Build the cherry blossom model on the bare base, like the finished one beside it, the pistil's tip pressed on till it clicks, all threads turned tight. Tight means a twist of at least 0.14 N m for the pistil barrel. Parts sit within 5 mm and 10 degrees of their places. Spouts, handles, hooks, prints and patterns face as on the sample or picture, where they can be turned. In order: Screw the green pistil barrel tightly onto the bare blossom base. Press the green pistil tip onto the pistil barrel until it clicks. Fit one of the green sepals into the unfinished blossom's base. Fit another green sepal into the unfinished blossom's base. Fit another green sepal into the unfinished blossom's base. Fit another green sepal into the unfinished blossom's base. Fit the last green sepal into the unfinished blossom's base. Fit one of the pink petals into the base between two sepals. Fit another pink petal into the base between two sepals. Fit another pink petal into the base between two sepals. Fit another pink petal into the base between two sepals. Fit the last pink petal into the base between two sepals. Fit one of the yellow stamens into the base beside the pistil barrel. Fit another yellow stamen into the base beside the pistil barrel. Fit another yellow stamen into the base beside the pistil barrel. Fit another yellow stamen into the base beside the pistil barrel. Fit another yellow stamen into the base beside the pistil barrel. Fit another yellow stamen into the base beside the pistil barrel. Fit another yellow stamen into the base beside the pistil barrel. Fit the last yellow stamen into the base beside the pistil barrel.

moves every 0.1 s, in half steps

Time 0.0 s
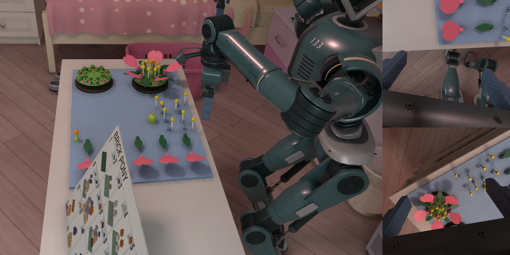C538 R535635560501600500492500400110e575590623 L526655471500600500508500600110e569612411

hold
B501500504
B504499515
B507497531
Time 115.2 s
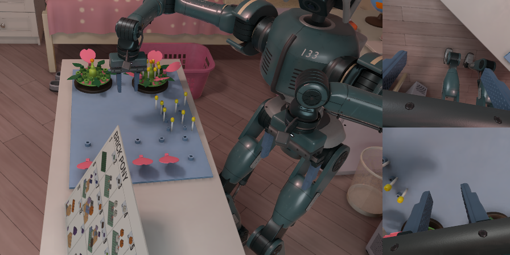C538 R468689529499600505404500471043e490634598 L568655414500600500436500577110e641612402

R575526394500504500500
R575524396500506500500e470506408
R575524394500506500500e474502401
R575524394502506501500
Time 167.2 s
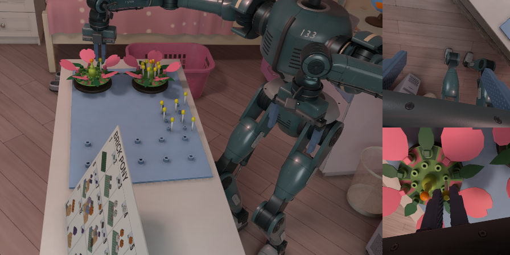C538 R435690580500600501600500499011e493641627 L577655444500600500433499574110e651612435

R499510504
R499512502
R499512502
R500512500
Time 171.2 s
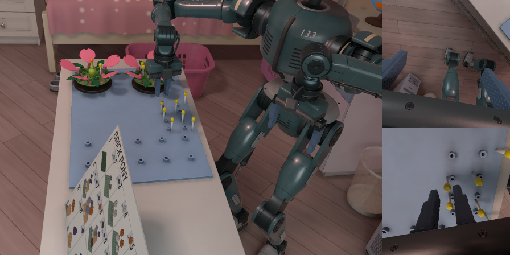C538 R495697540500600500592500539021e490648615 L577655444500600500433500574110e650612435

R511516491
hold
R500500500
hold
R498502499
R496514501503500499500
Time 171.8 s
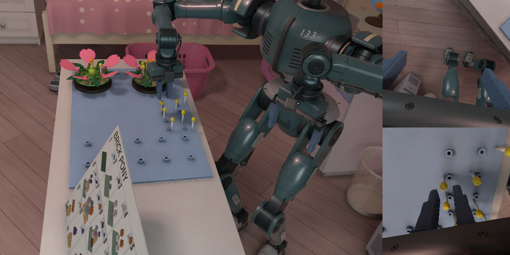C538 R495698540500600499592500540021e490649615 L578655444500600500433499574110e651612435

R494526500
R496528501
R498524499
R500516500
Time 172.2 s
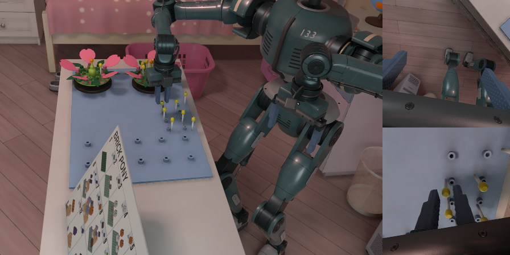C538 R495703540501600500592499540021e490651614 L577655444500600500433499574110e651612435

R500508500
hold
R500502500
R500500500500500500479
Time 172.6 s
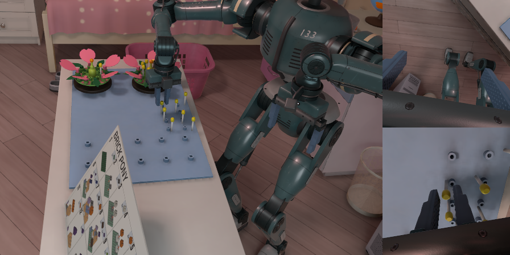C538 R495705540501600500592499540021e490651614 L578655444500600500433499574110e651612435

R500500500
hold
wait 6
R499500502
hold
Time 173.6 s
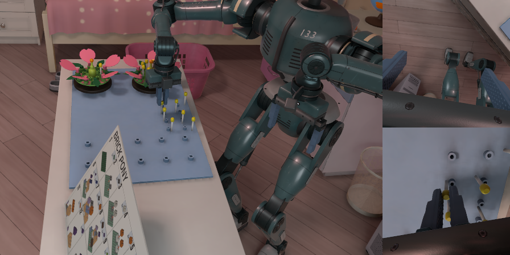C538 R495704540501600500592499540011e490651614 L577655444500600500433499574110e651612435

hold
hold
R500478500
R499452502
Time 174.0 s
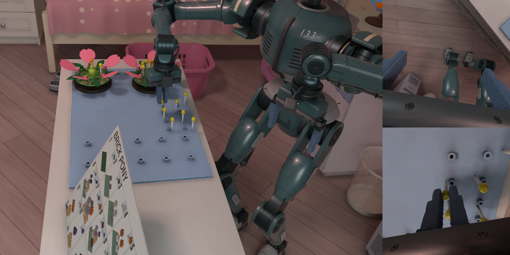C538 R494701540501600500592499540011e490651615 L577655444500600500433500574110e651612435

R491430508500498500500
R480422516500496500500
R453418535500492500500
R427420554500488500500
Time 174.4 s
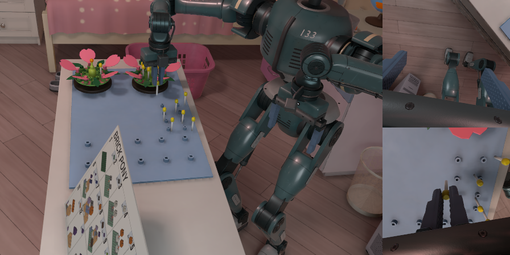C538 R487685545501600500590499544011e490645617 L578655444500600501433499574110e651612435

R408432568500484500500
R399444576500482500500
R394462578502482501500
R393478580501482503500
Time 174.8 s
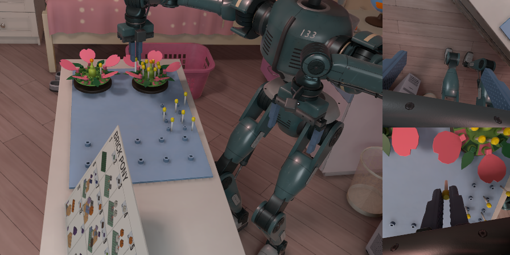C538 R466674561501600501584499555011e493639627 L578655444500600500433499574110e651612435

R391494580501482503500
R391506580499482502500
R394516577499482502500e501492504
R397522575501482503500
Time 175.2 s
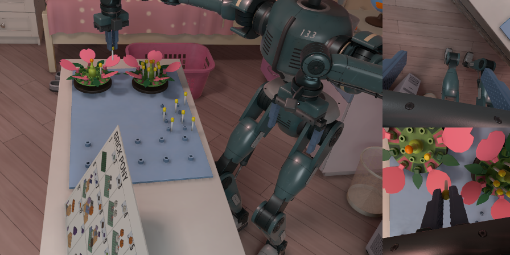C538 R444676578501600500576499565011e495638630 L577655444500600500433499574110e651612435

R417530561501486503500
R439542543501490503500
R463552523501494503500
R482554509
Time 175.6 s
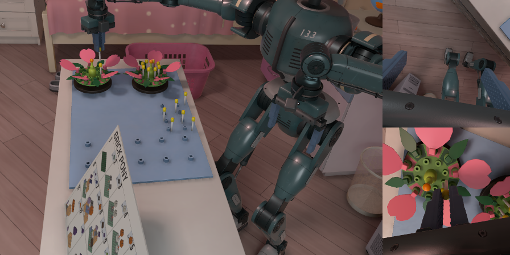C538 R433684586500600501571499570011e494639628 L577655444500600500433499574110e651612435

R496546501
R500534500
R502518501
R500506500
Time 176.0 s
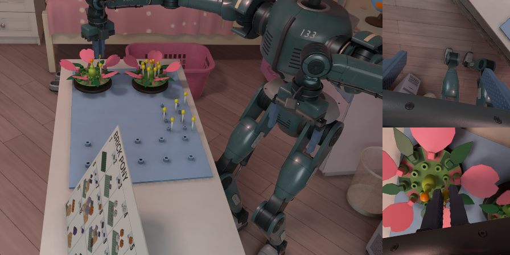C538 R433690586500600501572499570011e494641628 L578655444500600500433499574110e651612435

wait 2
R500502500
R498506499498500499500
R498510499
R500512500
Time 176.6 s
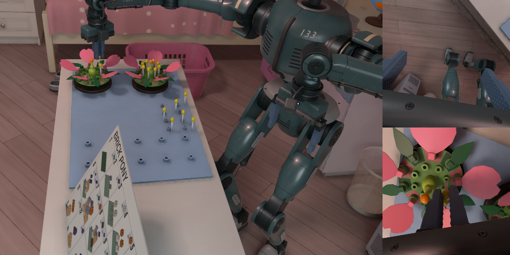C538 R432691586500600500572500570011e494641628 L577655444500600500433499574110e651612435

R500512500
R500510500
R500510500
R500512500501498498500
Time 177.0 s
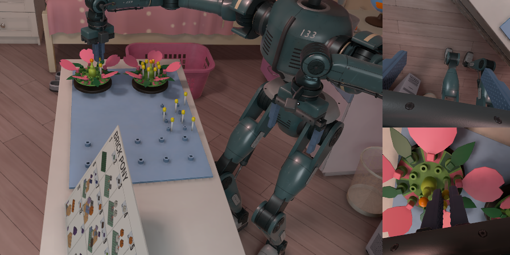C538 R433694586500600500571500570011e494642628 L578655444500600500433499574110e651612435

R500512500
R500512500500500500500
R500512500
R499512502
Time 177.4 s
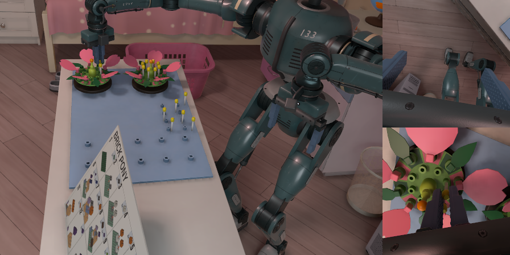C538 R433696586501600500571499570011e494642628 L578655444500600500433499574110e651612435

R500512500
R500516500
R500518500
R497502501
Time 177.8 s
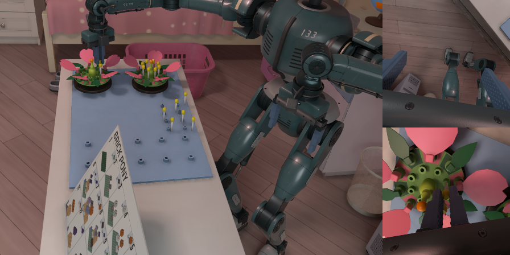C538 R433696586500600500571500570011e494642628 L578655444500600500433499574110e651612435

hold
hold
R500502500
hold
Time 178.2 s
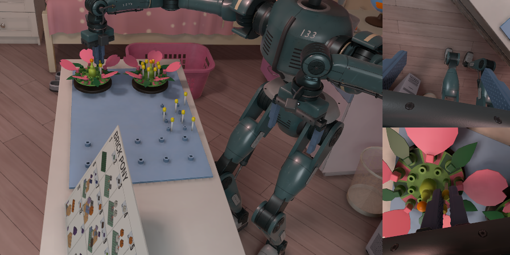C538 R433696586501600500571499570011e494642628 L578655444500600500433499574110e651612435

hold
R500502500500500500510
R500502500500500500506
hold
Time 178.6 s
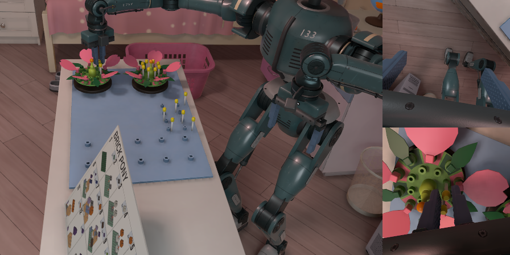C538 R433696586501600500571499570017e494642628 L577655444500600500433499574110e651612435

hold
R500488500
R500466500
R506446494500498500504
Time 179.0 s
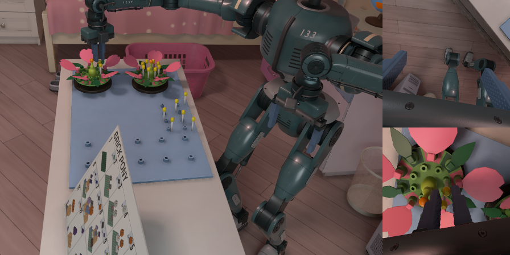C538 R433692586501600500571500570017e494642628 L577655444500600500433500574110e651612435

R520438484500496500500
R540444467500492500500
R565464446500488500500
R583488429501486498500
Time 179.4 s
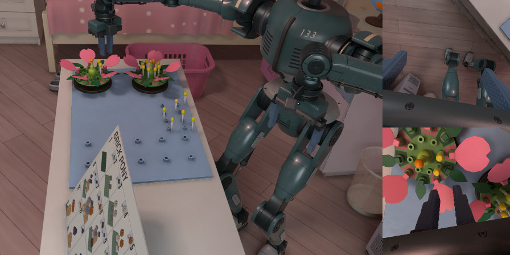C538 R443682577500600500566500575021e495639630 L578655444500600500433500574110e651612435

R594504420501484498500
R600514415500482500500
R601522413500480500500
R598528415501480498500
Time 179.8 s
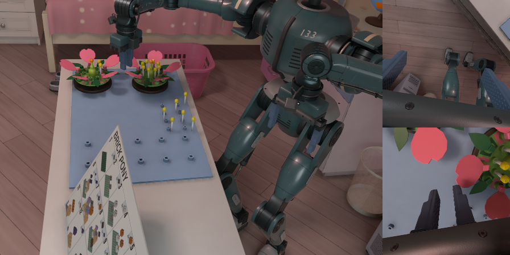C538 R463685560500600500556500583021e494641628 L578655444500600500433500574110e650612435

R599530413501482498500
R601532413500482500500e482518452
R601532413498482499500e482518441
R595530418498482499500
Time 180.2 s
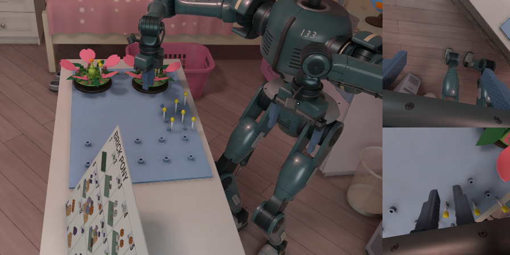C538 R484692542500600500544500590021e490645617 L578655444500600500433500574110e650612435

R585532427501484498500
R568530441501488498500
R545526460500492500500
R524518478
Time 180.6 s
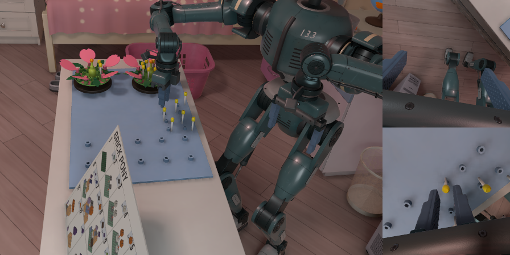C538 R497698531500600501537499593021e488650605 L577655444500600500433500574110e650612435

R509508492498498499500
hold
hold
hold
R500512500
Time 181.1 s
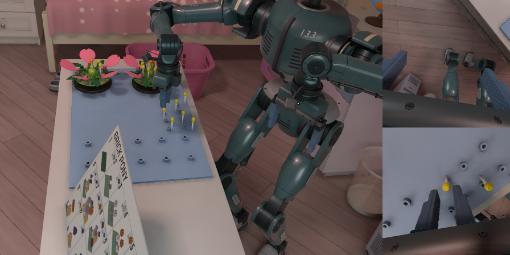C538 R497698530501600500536500593021e488651604 L577655444500600500433499574110e651612435

R500524500
R499530502502500501500
R500526500
R500518500
